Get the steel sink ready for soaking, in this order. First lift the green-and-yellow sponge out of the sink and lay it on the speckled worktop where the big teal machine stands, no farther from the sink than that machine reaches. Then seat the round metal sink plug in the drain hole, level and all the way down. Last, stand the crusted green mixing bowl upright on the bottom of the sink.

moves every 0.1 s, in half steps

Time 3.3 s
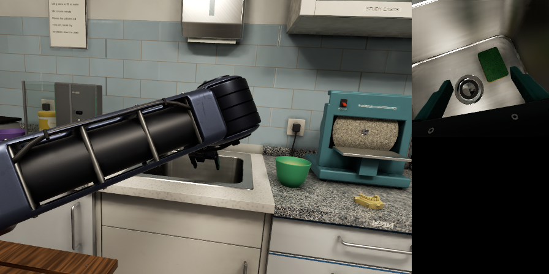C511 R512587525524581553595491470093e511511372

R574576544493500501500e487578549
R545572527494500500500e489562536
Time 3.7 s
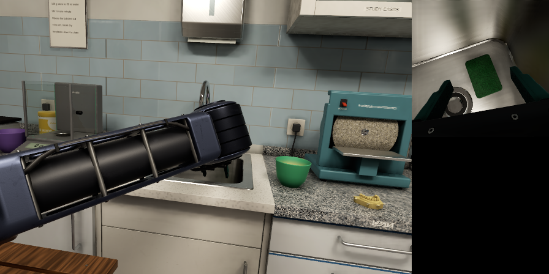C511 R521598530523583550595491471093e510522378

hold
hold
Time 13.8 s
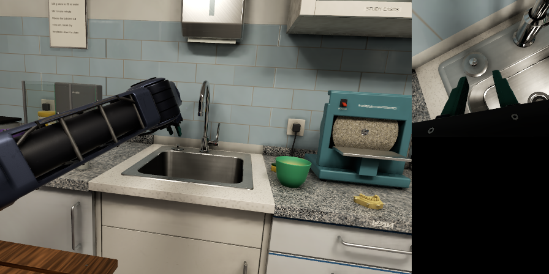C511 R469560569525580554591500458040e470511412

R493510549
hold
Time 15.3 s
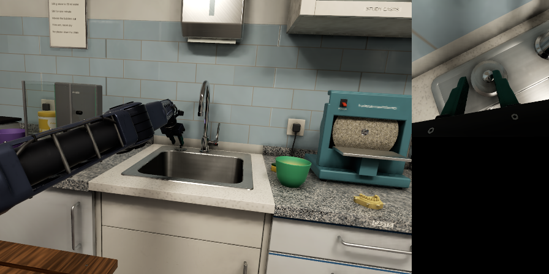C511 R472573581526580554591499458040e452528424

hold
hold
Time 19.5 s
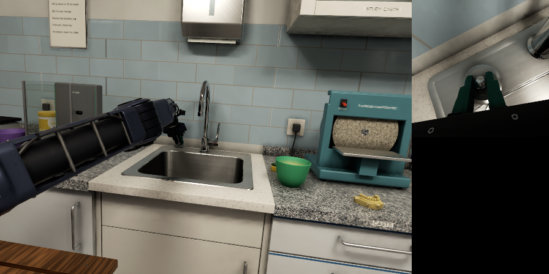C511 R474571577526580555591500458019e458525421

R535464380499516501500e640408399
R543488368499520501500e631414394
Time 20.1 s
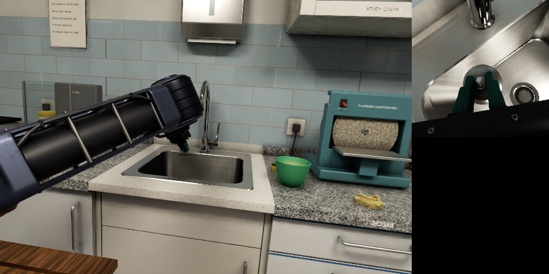C511 R484576551535580550582500443019e485509401

R531626427499528501500e537518475
R529630434500526500500e529528485
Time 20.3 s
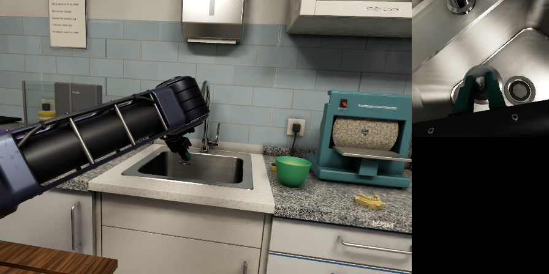C511 R486583546537580548579500438019e488510398

R526624439500524500500e525532489
R523612445500522500500e522532491
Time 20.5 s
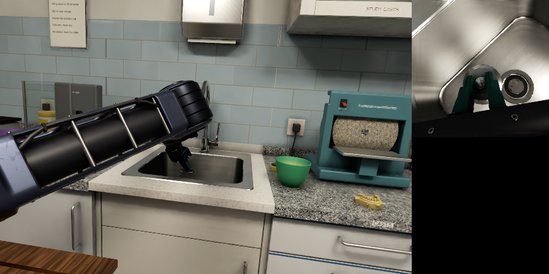C511 R488596541541580544574500432019e490513397

R520590456500518500500e516528494
R513566467500514500500e511522498
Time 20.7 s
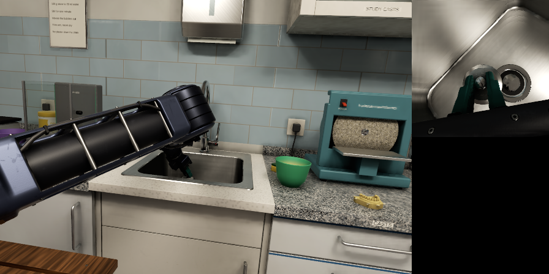C511 R490603537543580543570500429019e491515397

R508542479
hold
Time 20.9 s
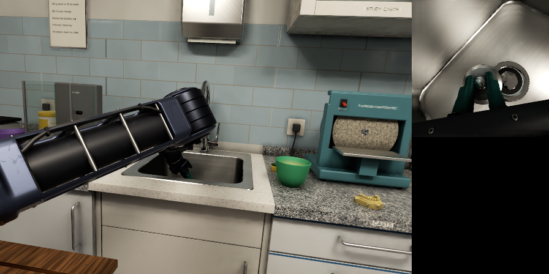C511 R491605536544580542569500427019e492516397

hold
hold
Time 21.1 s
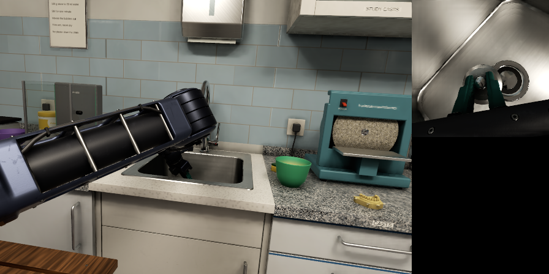C511 R491606535544580541568500427019e492517396

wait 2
R512510487
R529520472
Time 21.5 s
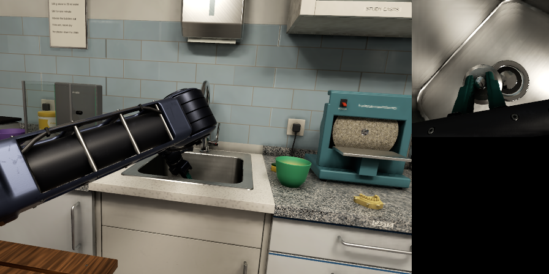C511 R491607535544580541568500427019e492517396

R545532457
R554540449e541508461
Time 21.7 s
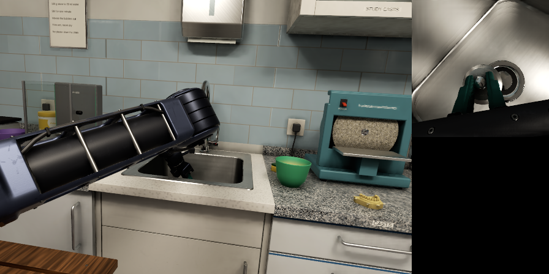C511 R494609532544580541568500427019e495516394

R545548457e534518469
R532554469e527526482
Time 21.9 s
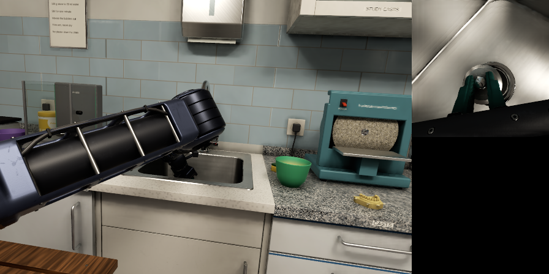C511 R498612528544580541568500427019e498517391

R518552484e513528494
R507544493
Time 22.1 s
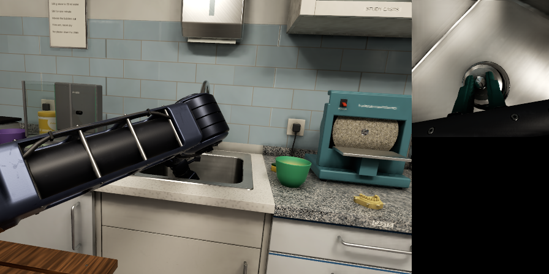C511 R500616527544580541568500427019e499519390

hold
hold
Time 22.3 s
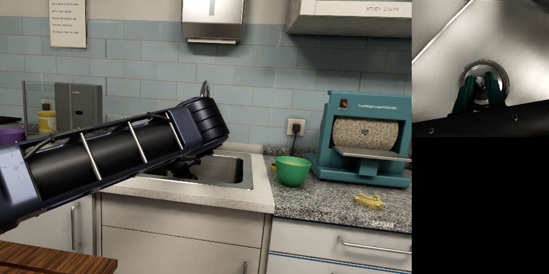C511 R500619527544580541568500427019e499521391

hold
R500500500500500500519
R500498500
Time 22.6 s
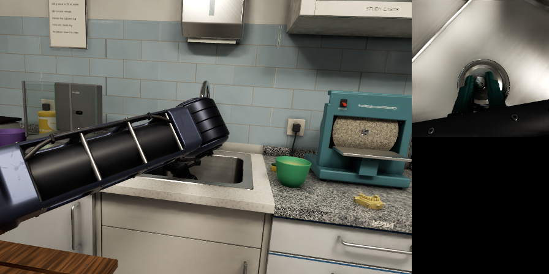C511 R500620527544580541568500427019e499521391

hold
hold
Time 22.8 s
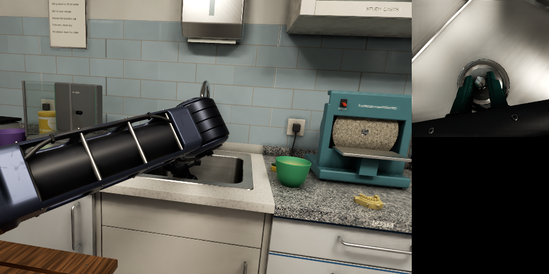C511 R500619527544580541568500427033e499521391

hold
hold
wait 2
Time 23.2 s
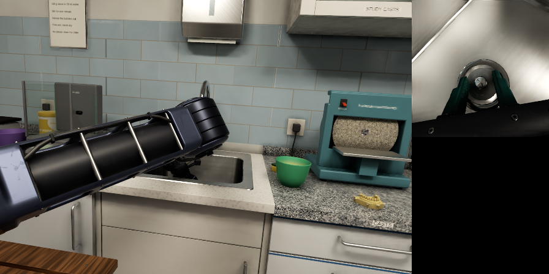C511 R500619527544580541568500427038e499521391

R496474496
R494444490e502462485
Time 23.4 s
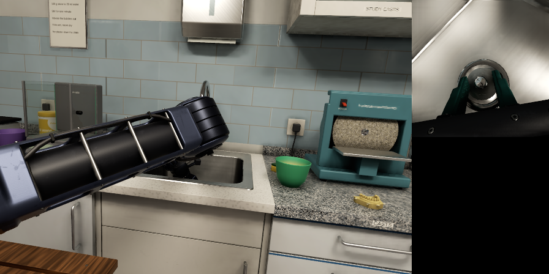C511 R500618526544580541568500427038e499521391

R500406479e510438469
R515384468499500499500e515424454
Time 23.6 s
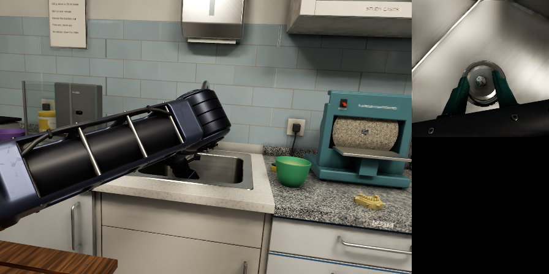C511 R499611525544580541568500427038e500517389

R545378454e523418439
R571384445497502497500e528422429
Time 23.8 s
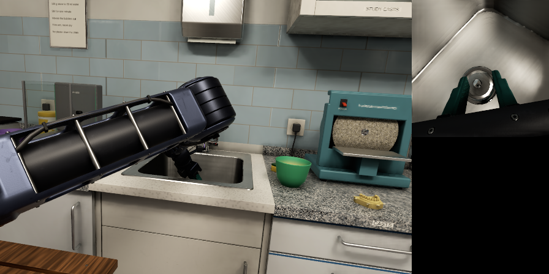C511 R502602522545579541568499427038e501510385

R593394439497502497500e533428423
R601400437496502496500e533434420
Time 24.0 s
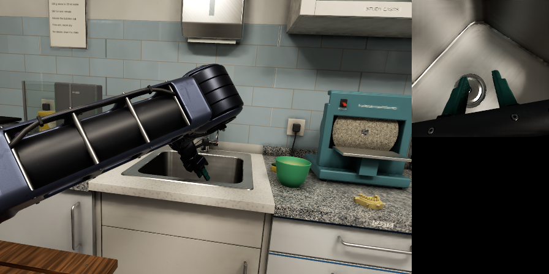C511 R510594517546579540568498426038e504505379

R606402435e532438418
R607404434496502496500e529442418
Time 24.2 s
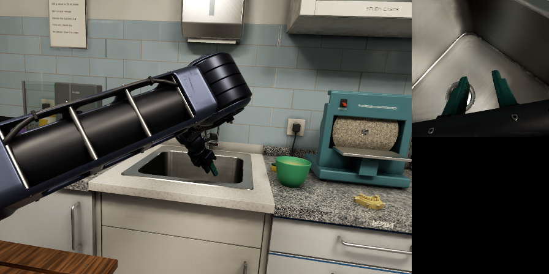C511 R518586512547579539568497426038e506500373

R609404433e526444418
R607404434498500494500e525448419
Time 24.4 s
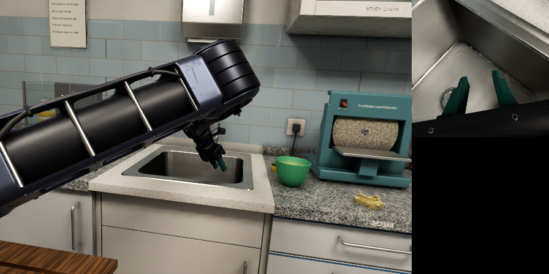C511 R526579507548579539567496426038e508496367

R609404433498500494500e520450420
R609404433e517454423
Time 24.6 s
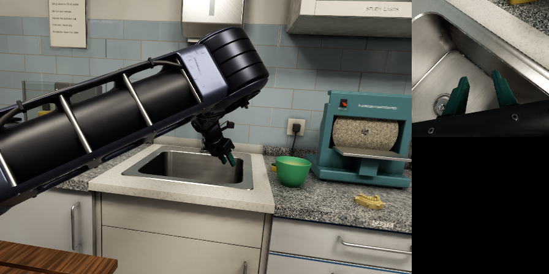C511 R534572502549578538567494426038e510492361

R610404434498502494500e516456427
R613410434498502494503e514462429
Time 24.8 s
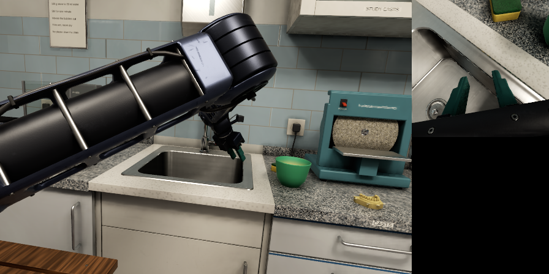C511 R542565497550578538567493426038e512488355

R617416436496502493500e514468434
R621424435498502491507e512474438
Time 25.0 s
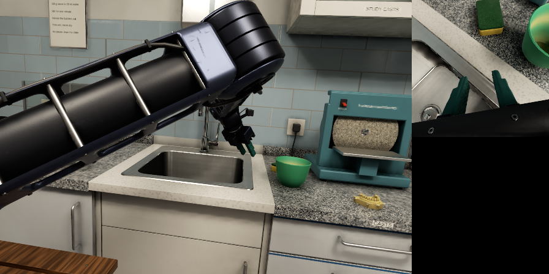C511 R551559492551577537567491426038e513486350

R621432440498502491500e513482446
R614442444498500491507e511486452
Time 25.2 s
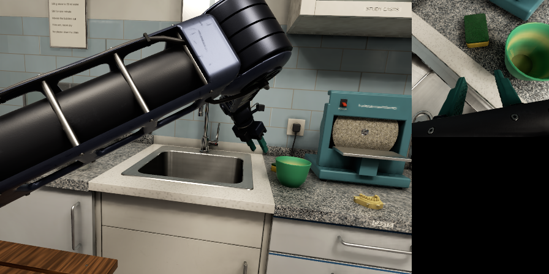C511 R558555489553577536566490426045e514484345

R595456456498500491500e509492465
R574470466e507496475
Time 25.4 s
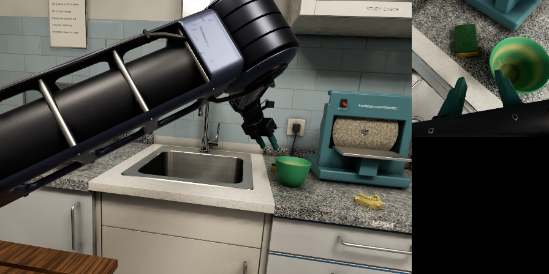C511 R568550484555576536566487426046e514483342

R544482480e505498485
Re502500493
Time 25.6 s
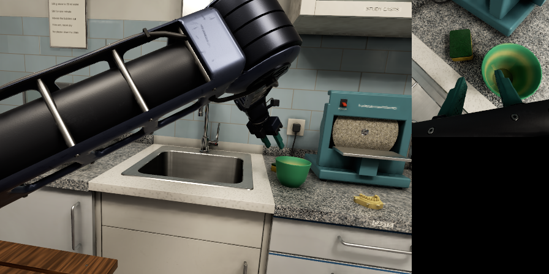C511 R571549483556575536566486426046e515483341

R509496495
hold
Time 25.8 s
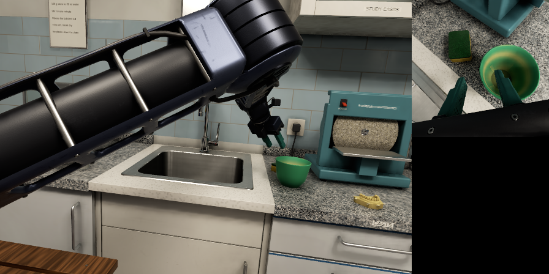C511 R572548482556575536566486426046e515483340

hold
hold
R507516505
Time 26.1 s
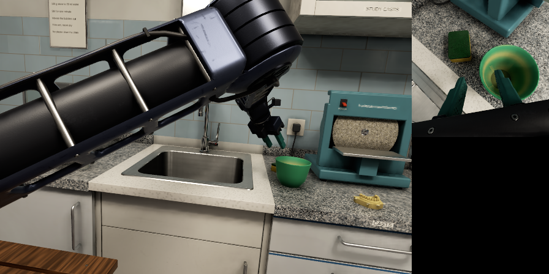C511 R572548482556575536566486426046e515483340

R514534509
R522552513
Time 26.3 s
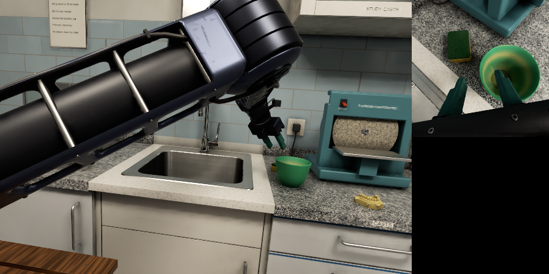C511 R573550483556575536566486426046e515484341

R523562514e513540521
R525562513e514544519
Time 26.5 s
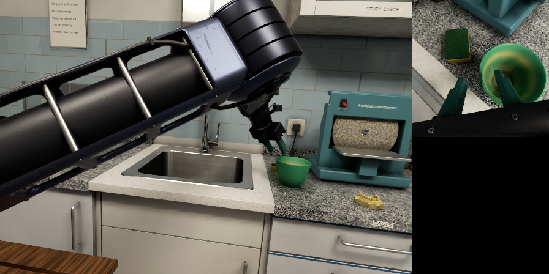C511 R574554484556575536566486426046e516486343

R523562514e514542519
R518550511e512534516
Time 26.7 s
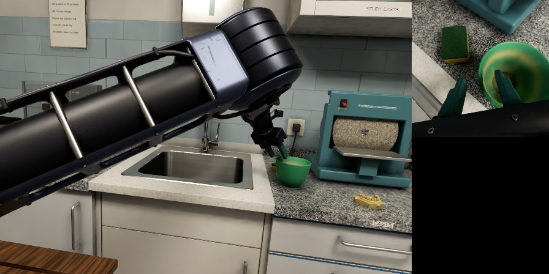C511 R576559485556575535566486426046e517490344

R514536509500500497500e506526513
R508524503
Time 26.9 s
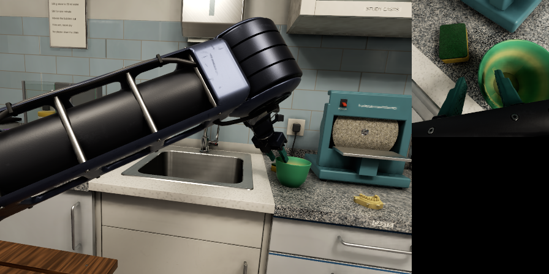C511 R577563486556575536566486426046e518492345

R504512502
hold
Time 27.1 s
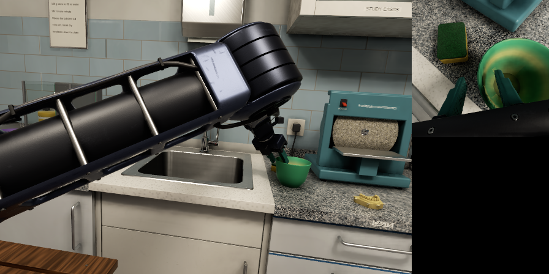C511 R578564486556575535565486426046e518493346

hold
hold
R500500500500500500460
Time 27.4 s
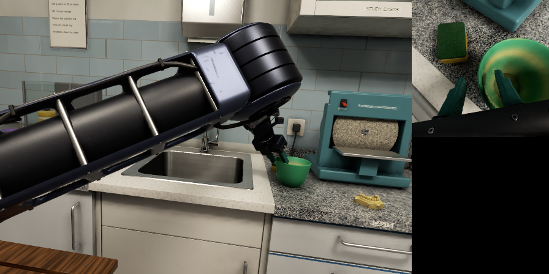C511 R578564486557574535565486426046e518493346

R500500500500500500460
R500500500500500500460
hold
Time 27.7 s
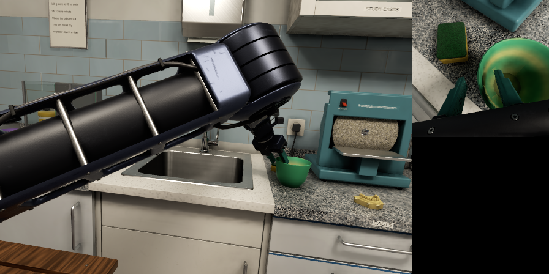C511 R578565486557574536565486426038e518493346

hold
R500498500500500500473
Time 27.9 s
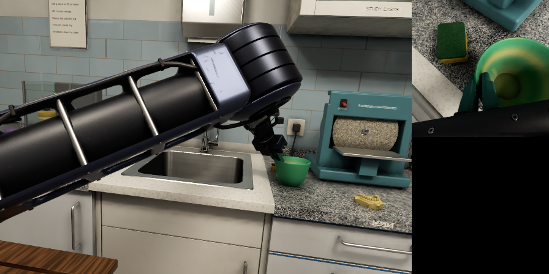C511 R578565486557574535565486426007e518493346

hold
hold
R500500500501500501500
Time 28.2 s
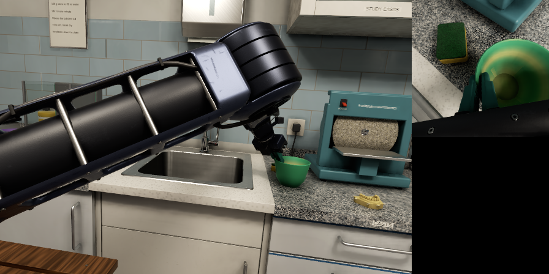C511 R578564486557574535565485426006e518493346

hold
hold
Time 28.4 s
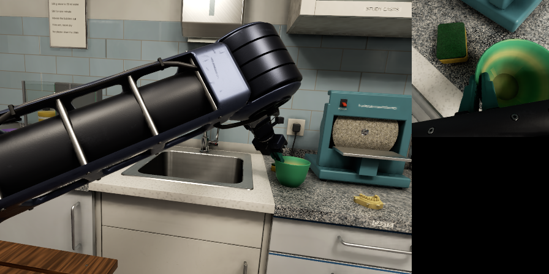C511 R578564486557574535565486426006e518493346

hold
R484480509
R465460521
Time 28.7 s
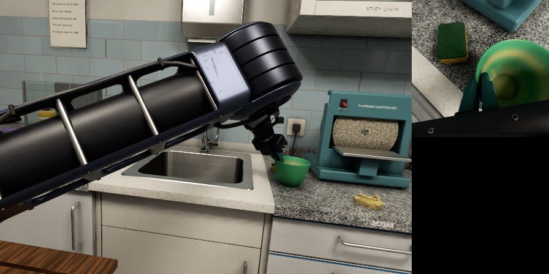C511 R577564486556575536565486426006e518493346

R430446536e475466523
R398446545e467460532
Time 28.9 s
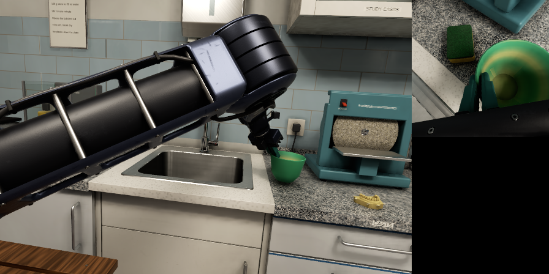C511 R572559489556574536565486426006e517491347

R372462552e462462539
R359474556e460464546
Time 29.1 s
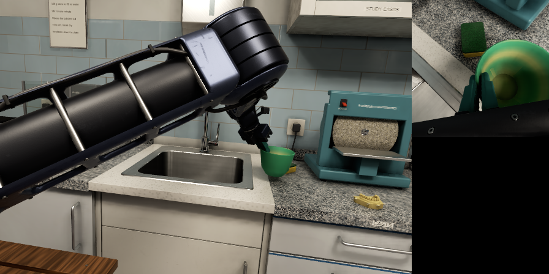C511 R563556493556574536565486426006e514488349

R355484557e459468550
R352492557e457474554
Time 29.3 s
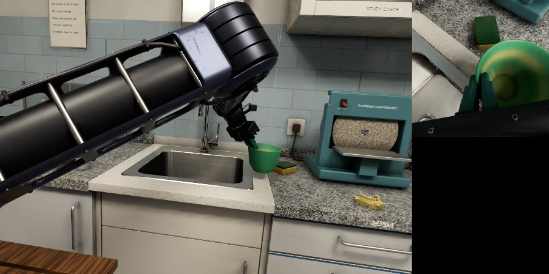C511 R552555497556574536565486426006e511485353

R354498555e457478557
R352510554e458486561
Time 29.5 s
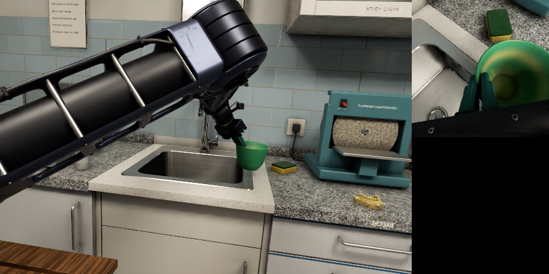C511 R541555501556574536565486426006e508483357

R360532553e461500564
R368558550e466514567
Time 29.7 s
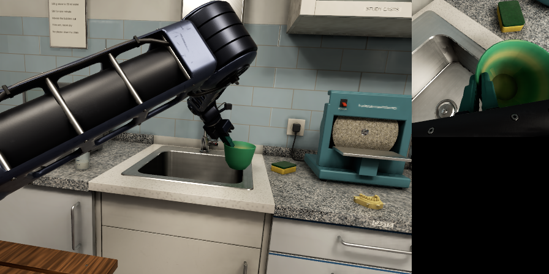C511 R530557505556574536565486426006e505483362

R388588543e475532568
R409612536e483546566
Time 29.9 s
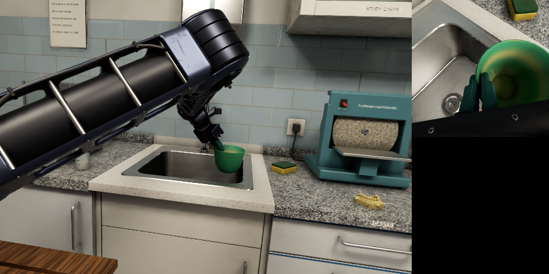C511 R521564509556575536565486426006e502484367

R432632526e492560560
R449642521e498568555
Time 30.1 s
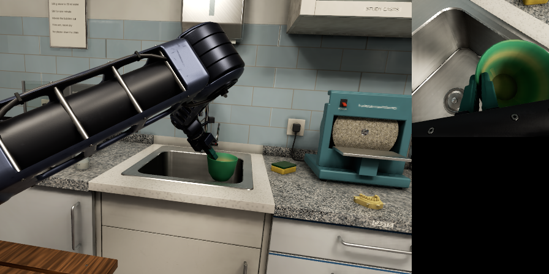C511 R516574511556575536565486426006e501488372

R462642515e501572550
R469634514e502570544
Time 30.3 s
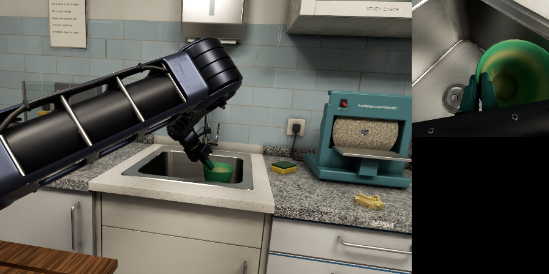C511 R513585512556575536565486426006e502494375

R477608510e501558537
R483582507e500546527
